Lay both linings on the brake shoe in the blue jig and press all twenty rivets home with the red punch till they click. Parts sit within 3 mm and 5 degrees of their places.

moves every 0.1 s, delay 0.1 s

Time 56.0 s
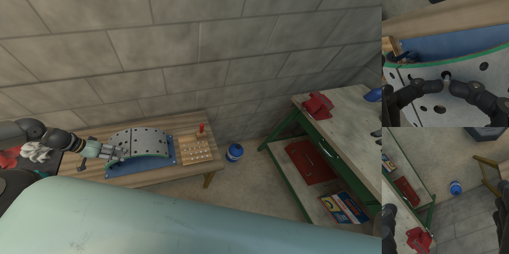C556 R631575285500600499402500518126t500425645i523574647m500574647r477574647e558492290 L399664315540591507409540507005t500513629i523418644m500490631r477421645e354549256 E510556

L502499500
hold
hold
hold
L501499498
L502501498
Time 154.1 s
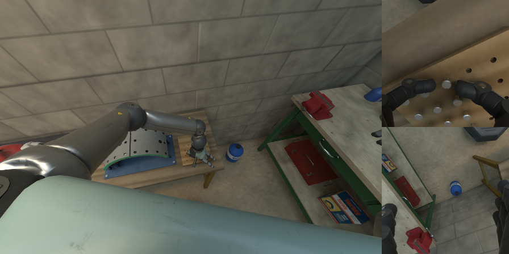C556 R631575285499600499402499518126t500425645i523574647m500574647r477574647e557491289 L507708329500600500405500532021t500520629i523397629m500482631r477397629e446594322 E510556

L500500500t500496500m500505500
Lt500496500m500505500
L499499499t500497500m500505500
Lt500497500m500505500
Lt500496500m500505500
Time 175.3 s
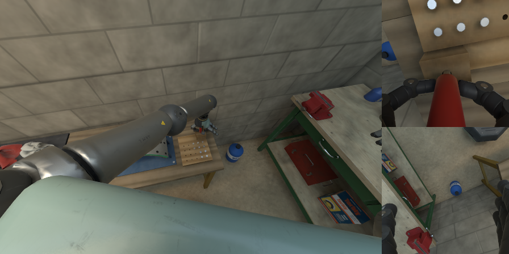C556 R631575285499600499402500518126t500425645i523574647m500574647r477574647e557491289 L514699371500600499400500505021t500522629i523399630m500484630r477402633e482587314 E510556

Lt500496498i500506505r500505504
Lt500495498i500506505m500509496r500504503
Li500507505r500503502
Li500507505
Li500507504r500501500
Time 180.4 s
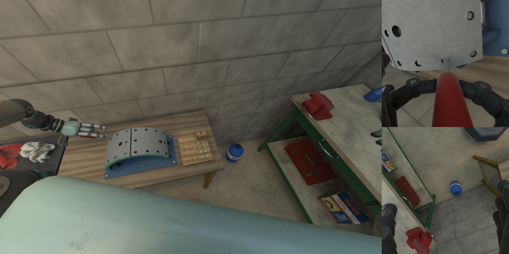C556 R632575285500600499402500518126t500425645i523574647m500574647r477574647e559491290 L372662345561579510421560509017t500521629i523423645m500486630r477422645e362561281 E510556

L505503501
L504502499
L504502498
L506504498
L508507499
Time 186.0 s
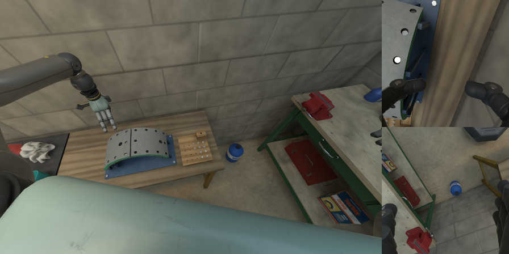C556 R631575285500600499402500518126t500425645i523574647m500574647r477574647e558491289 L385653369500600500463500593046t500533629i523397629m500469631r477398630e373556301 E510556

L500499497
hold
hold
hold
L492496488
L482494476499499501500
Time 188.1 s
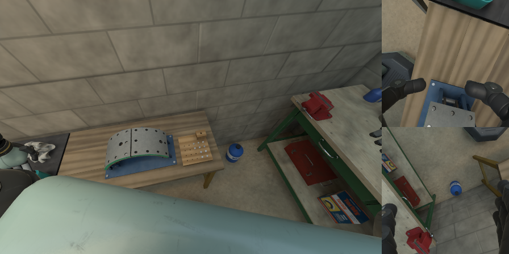C556 R632575285500600499402500518126t500425645i523574647m500574647r477574647e559492290 L332644290485599493457500590046t500533629i523397629m500469631r477398630e356538231 E510556

L479502445499498503500e511488466
L483501456499499502500e509493475
L489500470e506497484
L495499485500500501500
L499499495
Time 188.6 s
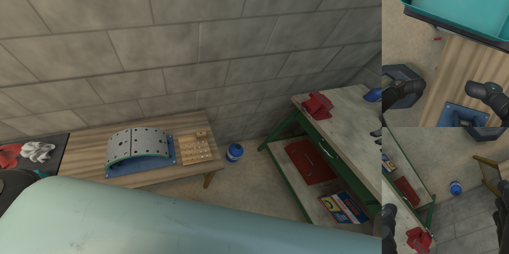C556 R632575286500600500402500518126t500425645i523574647m500574647r477574647e559492291 L323644268482598491455500589046t500533629i523397629m500469631r477398630e361534219 E510556

hold
hold
E502500
E515497
E540492
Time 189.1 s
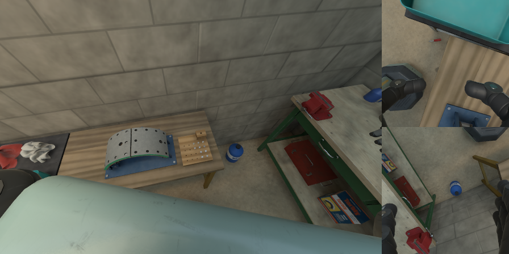C556 R632575285500600499402500519126t500425645i523574647m500574647r477574647e559492290 L323644269482598491455500590046t500533629i523397629m500469631r477398630e360533219 E510556

E572486
E604481
E630476
E647473
E653472
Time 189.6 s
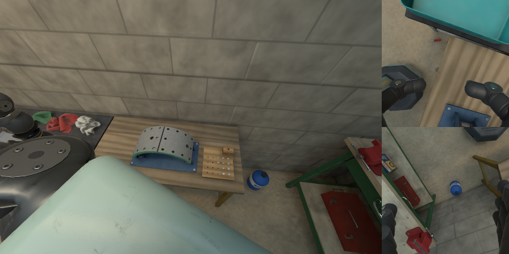C551 R641577216499600500421500562126t500425645i523574647m500574647r477574647e578493254 L359646343480598500501500600046t500533629i523397629m500469631r477398630e369535282 E538551

E650473
E636475
E611480
E579485
hold
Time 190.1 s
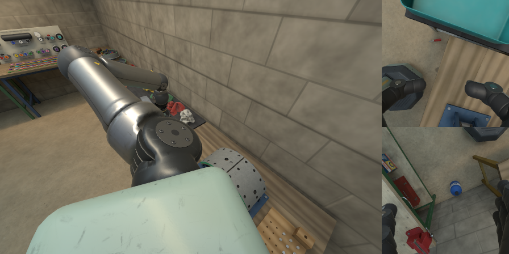C544 R594579122499600500483500599126t500425645i523574647m500574647r477574647e573496193 L470648406485598514568500573046t500533629i523397629m500469631r477398630e437538353 E580543

hold
hold
hold
hold
hold
hold
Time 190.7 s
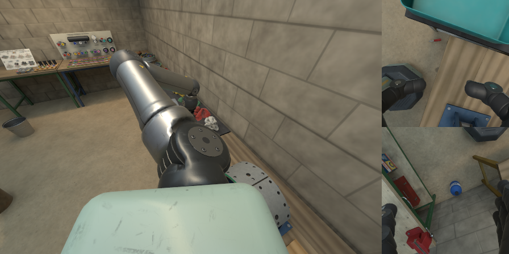C542 R581580112499600500494500600126t500425645i523574647m500574647r477574647e568496184 L489649408487598516576500565046t500533629i523397629m500469631r477398630e450538359 E586542

B500500501
B499502504
B499505511
B498509518
B497512525
B495516531
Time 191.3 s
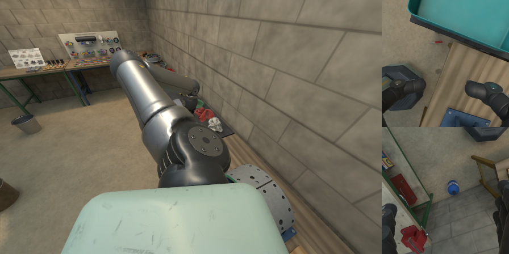C542 R581580113499600501494499600126t500425645i523574647m500574647r477574647e568496185 L489648408487598516576500565046t500533629i523397629m500469631r477398630e450538360 E586542

B494519538
B494522543
B493523548
B492526555
B491529561
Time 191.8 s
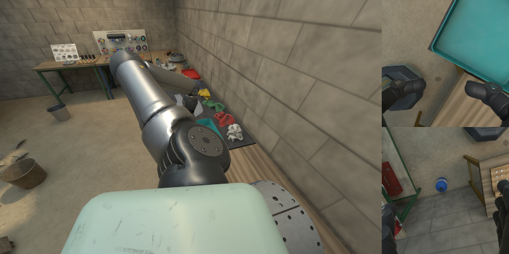C542 R581580113499600500494500600126t500425645i523574647m500574647r477574647e568496185 L489649408487598516576500565046t500533629i523397629m500469631r477398630e450538359 E586542

B490531564
B489533569
B488535573
B488537576
B487539579
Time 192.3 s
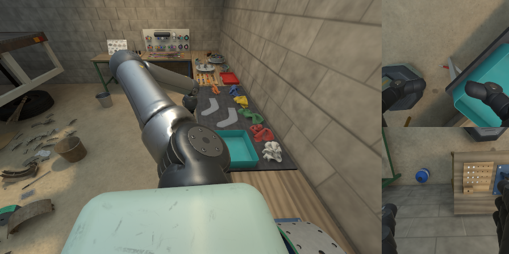C542 R581580113499600500494500600126t500425645i523574647m500574647r477574647e568496185 L489649408487598516576500565046t500533629i523397629m500469631r477398630e450538359 E586542

B487539582
B487539582
B486540584
B486541585
B486541585
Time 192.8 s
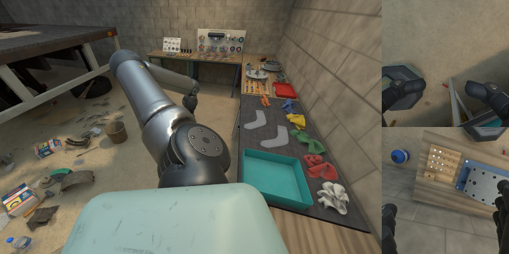C542 R581580112499600500494500600126t500425645i523574647m500574647r477574647e567496184 L489649408487598516576500565046t500533629i523397629m500469631r477398630e449538359 E586542

B487540583
B487539582
B486539582
B487538579
B488537577
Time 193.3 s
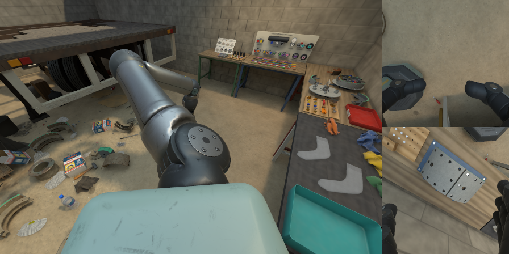C542 R581580112499600500494500600126t500425645i523574647m500574647r477574647e568496184 L489649408487598516576500565046t500533629i523397629m500469631r477398630e450538358 E586542

B489535573
B489533569
B490531565
B490530562
B492527555
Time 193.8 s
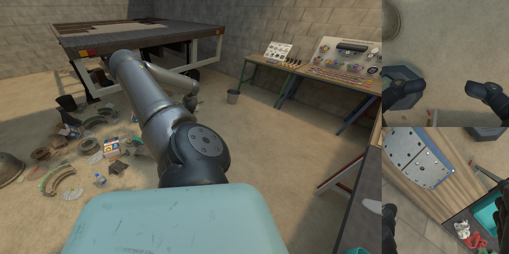C542 R581580112499600500494500600126t500425645i523574647m500574647r477574647e568496184 L489649407487598516576500565046t500533629i523397629m500469631r477398630e450538358 E586542

B493524550
B493521545
B494518538
B496516532
B497513526
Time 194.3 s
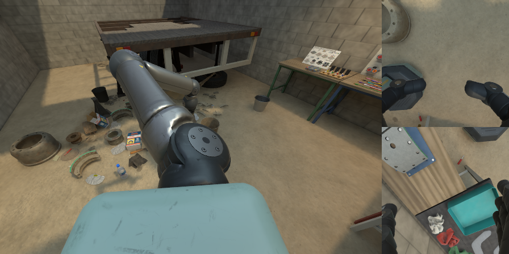C542 R581580112499600500494500600126t500425645i523574647m500574647r477574647e569496183 L489649407487598516576500565046t500533629i523397629m500469631r477398630e450538358 E586542

B497509519
B498506512
hold
hold
hold
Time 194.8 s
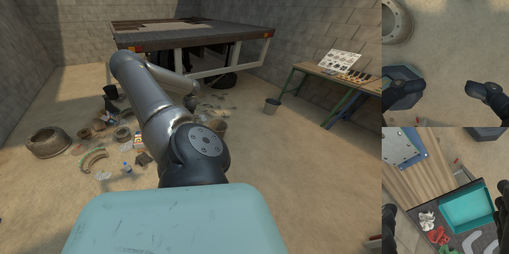C542 R582580112499600500494500600126t500425645i523574647m500574647r477574647e569496184 L489649407487598516576500565046t500533629i523397629m500469631r477398630e450538358 E586542

hold
hold
hold
hold
hold
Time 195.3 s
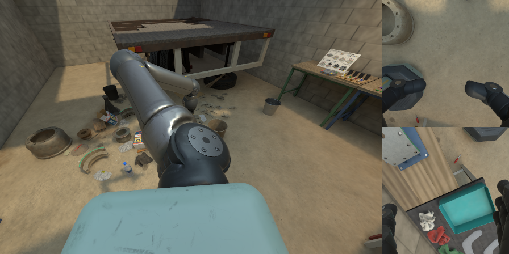C542 R581580113499600500494500600126t500425645i523574647m500574647r477574647e568496184 L489649408487598516576500565046t500533629i523397629m500469631r477398630e450538359 E586542

hold
hold
E489502
E466507
E434513
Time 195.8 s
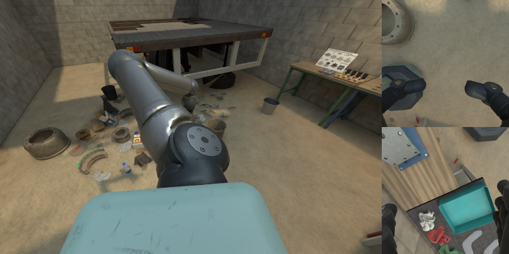C543 R587580116499600500490500599126t500425645i523574647m500574647r477574647e570496188 L481648407486598515573500569046t500533629i523397629m500469631r477398630e444538357 E583542

E402518
E375523
E356526
E347528
E349528
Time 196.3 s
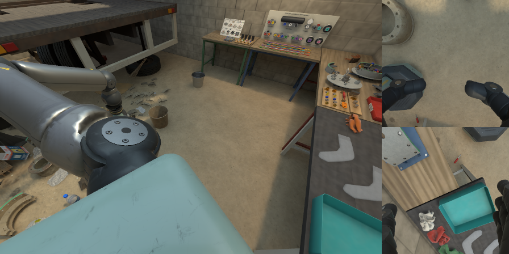C550 R637577196499600500431500572126t500425645i523574647m500574647r477574647e581494242 L376646362480598503516500599046t500533629i523397629m500469631r477398630e378536300 E546549

E362526
E384522
E415516
E449509
hold
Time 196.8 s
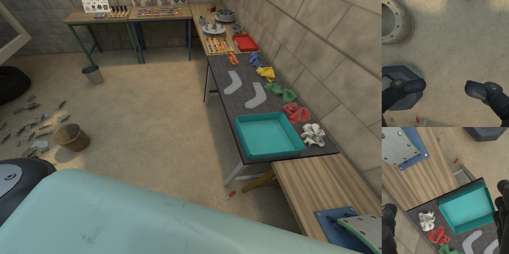C556 R633575281500600499402500522126t500425645i523574647m500574647r477574647e560492288 L324644273481598492458500591046t500533629i523397629m500469631r477398630e360533223 E512556

hold
hold
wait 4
R501500498
R502501497499501500500
R503502495498502499500
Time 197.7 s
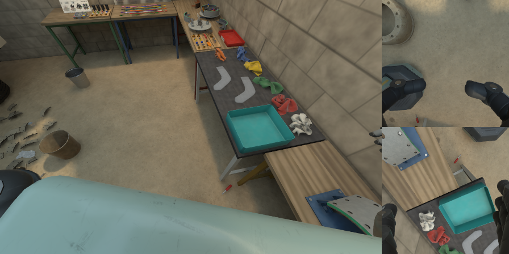C556 R632575285500600499402500519126t500425645i523574647m500574647r477574647e559492290 L323644268482598491455500589046t500533629i523397629m500469631r477398630e361533218 E510556

R505502494498502499500
R506503492497503498500e501508507
R507504490496504498500e500511510
R507505489495504498500e500512510
R509505487495505497500e500514511
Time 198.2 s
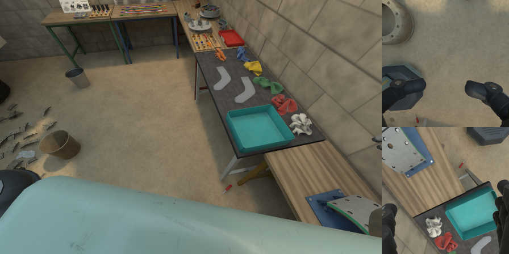C556 R634577281503600492403505525126t500425645i523574647m500574647r477574647e559496294 L323644268482598491455500589046t500533629i523397629m500469631r477398630e361533218 E510556

R510505485494506496500e500516512
R511505483493506495500e500518513
R511504482492506495500e500520514
R512503481491507494500e500523514
R512503480490507494500e500526515
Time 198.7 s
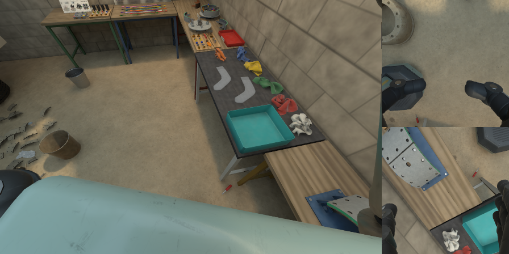C556 R640580272510597478408517534126t500425645i523574647m500574647r477574647e559506301 L323644268482598491455500589046t500533629i523397629m500469631r477398630e361533218 E510556

R512502479490507493500e500528515
R513500478490508492500e499530515
R513499477489508491500e499532514
R513497477488507490500e498534513
R512494478488507489500e498539513
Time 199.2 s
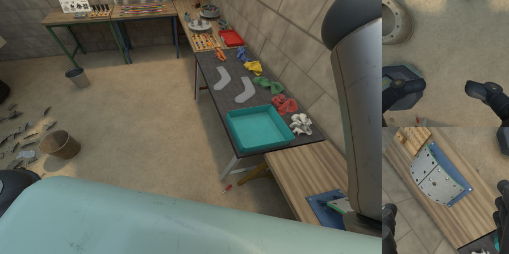C556 R646579261520588457417539541126t500425645i523574647m500574647r477574647e560523309 L323644268482598491455500589046t500533629i523397629m500469631r477398630e361533218 E510556

R512492479488507488500e498540511
R512491481487506488500e497542510
R511489482487505487500e497543507
R510487484486504486500e495546505
R509485487486504486500e496547502
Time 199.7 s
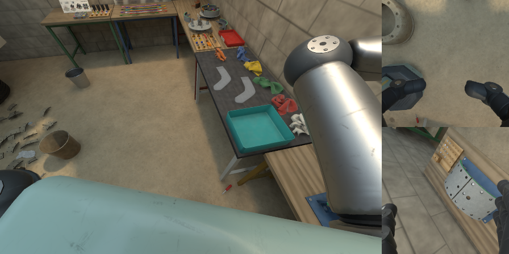C556 R652574251533568435434566536126t500425645i523574647m500574647r477574647e559546313 L323645267482598491455500589046t500533629i523397629m500469631r477398630e360534218 E510556

R508483490486503485500e495549499
R507482494486502484500e494549497
R506481497486500484500e493548494
R505482501486499484500e493550490
R504482505486498484500e493552486
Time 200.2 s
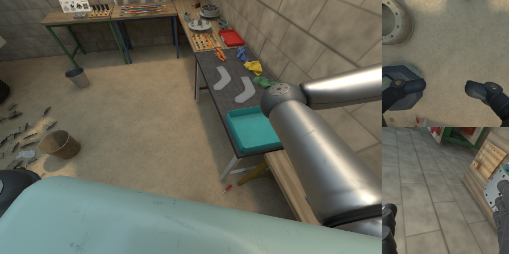C556 R656562248547537420458589517126t500425645i523574647m500574647r477574647e556572311 L323644267482598491455500589046t500533629i523397629m500469631r477398630e361533218 E510556

R503482508485496484500e493551483
R501481510484496484500e493550480
R500479512483496484500e495549476
R499477513481496484500e498547473
R498475516478496483500e501548468
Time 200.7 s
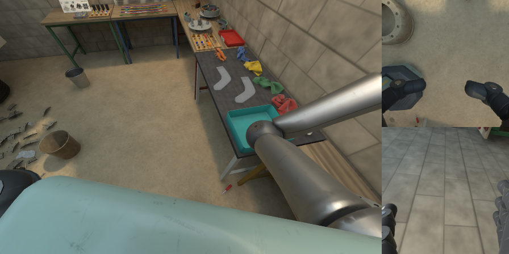C556 R656550255559495419487598484126t500425645i523574647m500574647r477574647e554598299 L323644267482598491455500589046t500533629i523397629m500469631r477398630e361533218 E510556

R495474519476497483500
R492474524475497482500
R488477530474496482500
R484481536474495481500
R481488542475492481500
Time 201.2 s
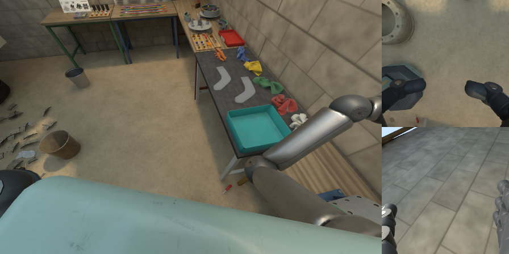C556 R650536271554441439520579442126t500425645i523574647m500574647r477574647e557621278 L323644268482598491455500589046t500533629i523397629m500469631r477398630e361533218 E510556

R479496548477487482500
R476506553479481485500
R473515557479476487500
R471525560480471491500e502519448
R467535562481467496500e502515448
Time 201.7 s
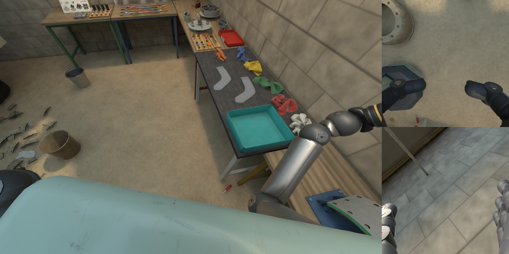C556 R636540303548413489562543434126t500425645i523574647m500574647r477574647e558634252 L323644268482598491455500589046t500533629i523397629m500469631r477398630e361533218 E510556

R462544561481464501500e500512449
R458552557481464505500e498508450
R453560552480464509500e498505450
R449565543480467512500e497502452
R446570534479469513500e497499453
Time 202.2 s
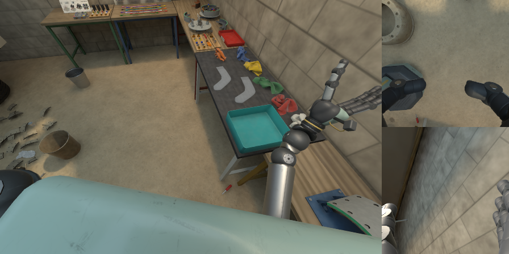C556 R611571335545426550589536473126t500425645i523574647m500574647r477574647e557638225 L323644268482598491455500589046t500533629i523397629m500469631r477398630e361533218 E510556

R446570523480473514500e496496455
R446572514479476514500e496494457
R448569505479480514500e495492460
R450567497480484513500e495491462
R453564490480486511500
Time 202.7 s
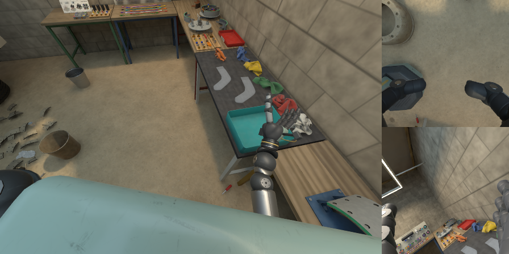C556 R581609342531463587584554493126t500425645i523574647m500574647r477574647e554635203 L323644268482598491455500589046t500533629i523397629m500469631r477398630e361533219 E510556

R457559485481488510500
R461552482483491509500
R463549480483492508500e495488473
R465544478484492507500e498488475
R469538477486494506500e496489478
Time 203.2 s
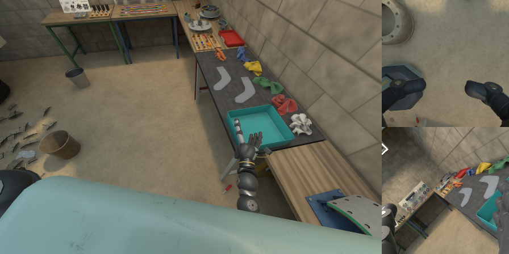C556 R559639333518497598575565488126t500425645i523574647m500574647r477574647e550628187 L323644268482598491455500589046t500533629i523397629m500469631r477398630e361533219 E510556

R473533478487495505500e495489481
R476529479488495504500
R479524481490496504500
R482520483492497503500
R486516485493497503500
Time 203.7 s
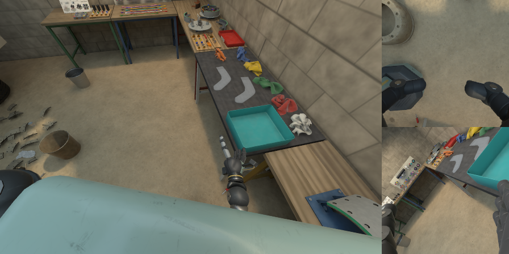C556 R545654322510518598571568480126t500425645i523574647m500574647r477574647e547623179 L323644268482598491455500589046t500533629i523397629m500469631r477398630e361533219 E510556

R489512488494497502500
R493509492496498501500
R496505495498499501500
R499502498
hold
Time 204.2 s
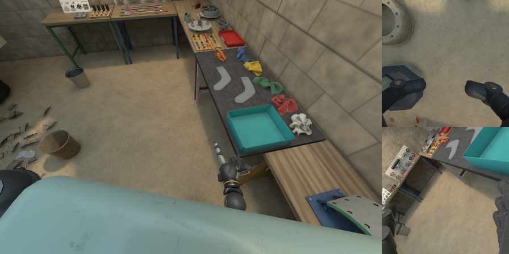C556 R541658318506525597570568478126t500425645i523574647m500574647r477574647e547621176 L323644268482598491455500589046t500533629i523397629m500469631r477398630e361533219 E510556

hold
hold
hold
R502500500
hold
R502500500
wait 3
R501501500 L501500500
R501503500e499504500 L501503500e500504501
R501507500e499508500 L501506500e500508501
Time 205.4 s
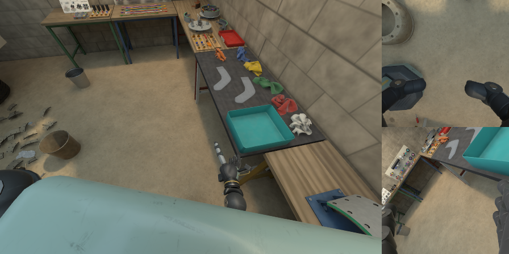C556 R541659318506525597570568478126t500425645i523574647m500574647r477574647e547622176 L323644268482598491455500589046t500533629i523397629m500469631r477398630e361534219 E510556

R501510499e499511500 L501509500e500512500
R501513499e499513500 L501512500e500514500
R501516500e499517500 L501516500e500517501
R501519500e499520501 L501519500e500520501
R501522500e500521501 L501521500e500522501
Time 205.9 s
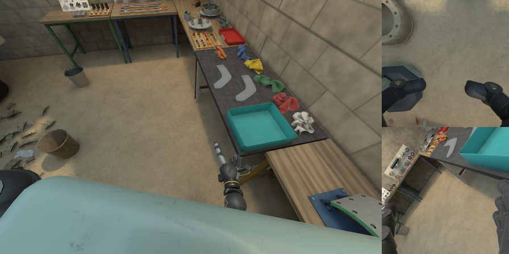C556 R541658318506525597570568478126t500425645i523574647m500574647r477574647e547622176 L323644268482598491455500589046t500533629i523397629m500469631r477398630e361535219 E510556

R501525500e500522501 L501523500e499522502
R501526500e499522502 L501525500e499523502
R501524500e499521501 L501523500e499523502
R501520500e499520501 L501520500e500521501
R501519500e500520500 L501518500e500520501
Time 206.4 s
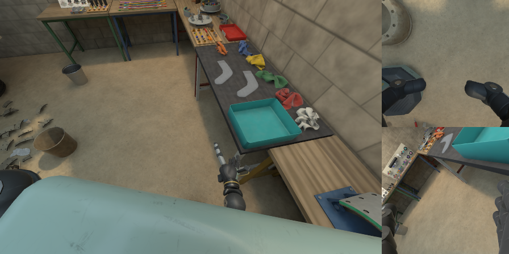C556 R541660318506525597570568478126t500425645i523574647m500574647r477574647e547622176 L323646268482598491455500589046t500533629i523397629m500469631r477398630e361535219 E510556

R501520500e500520500 L502518500e500520500
R501519500e499520500 L502518500e500520500
R501520500e499520500 L501519500e500520501
R501519500e499520500 L500518500e500520501
R501520500e499521500 L501520500e500521501
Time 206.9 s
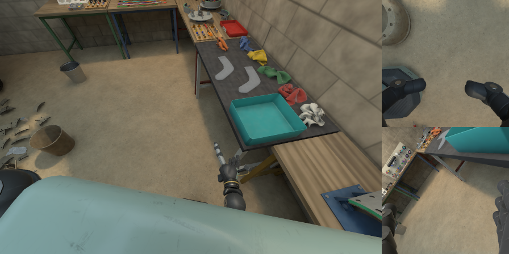C556 R541660318506525597570568478126t500425645i523574647m500574647r477574647e547622176 L323646268482598491455500589046t500533629i523397629m500469631r477398630e361535219 E510556

R501520500e499521500 L501519500e500521500
R501521500e500521500 L501520500e500522500
R501520500e500520500 L501519500e500521500
R501520500e500520500 L501519500e500520501
R501520500e499520500 L501519500e500520501
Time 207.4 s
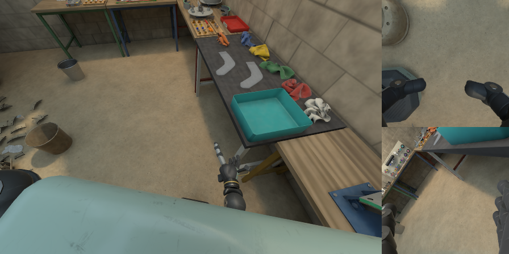C556 R541660318506525597570568478126t500425645i523574647m500574647r477574647e547622176 L323646268482598491455500589046t500533629i523397629m500469631r477398630e361535219 E510556

R501519500e499520500 L501519500e500520500
R501521500e499521500 L501520500e500521501
R501521500e500521500 L501520500e500522500
R501520500e500520500 L501519500e500521500
R500519500e499520500 L501518499e500520500
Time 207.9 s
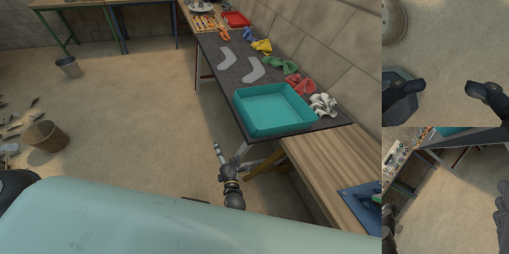C556 R542660318506525597570568478126t500425645i523574647m500574647r477574647e547622176 L323646268482598491455500589046t500533629i523397629m500469631r477398630e361535219 E510556

R500521500e499520500 L501520499e500520501
R501521499e499520500 L501520500e499521501
R501519500e500520500 L501519500e500520501
R501519500e500521500 L501518500e500520500
R501520500e499521500 L501519500e500521500
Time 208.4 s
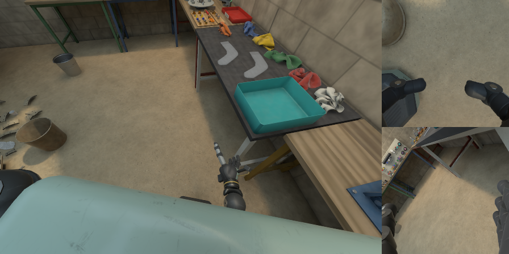C556 R541660318506525597570568478126t500425645i523574647m500574647r477574647e547622176 L323646268482598491455500589046t500533629i523397629m500469631r477398630e361535219 E510556

R501521500e499521500 L501520500e500522501
R501521500e500521500 L501520500e500522501
R501521500e500521500 L500519500e500521501
R501522500e499521500 L501521500e500522501
R501521500e499521500 L501520500e500522501
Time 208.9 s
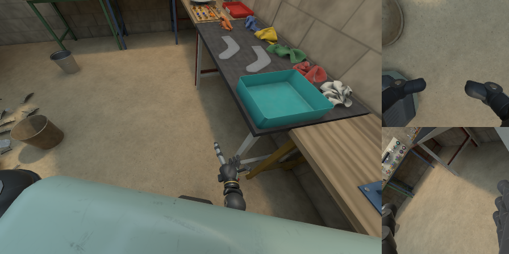C556 R541660318506525597570568478126t500425645i523574647m500574647r477574647e547622176 L323646268482598491455500589046t500533629i523397629m500469631r477398630e361535219 E510556

R500520500e500521500 L501520500e500522500
R500520500e500520500 L501519500e500521500
R501520500e499520500 L501519500e500520501
R501520500e499520500 L501520500e500520501
R501521500e500520500 L501520500e500521501
